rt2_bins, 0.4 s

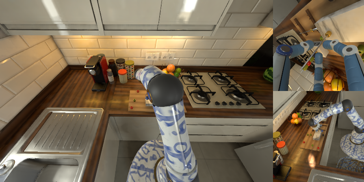R 503 68 1020, 11 -62 -77, 80 52 -31, 23, tips 0 -19 147, 16 9 147, -17 10 147. Base. Camera 19 166 1547, 68 12 -72, 18 -98 0

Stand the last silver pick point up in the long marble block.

0 128 126 171 182 138 128 215 128 128 128 128 128 128 128 128 128 128 128 128
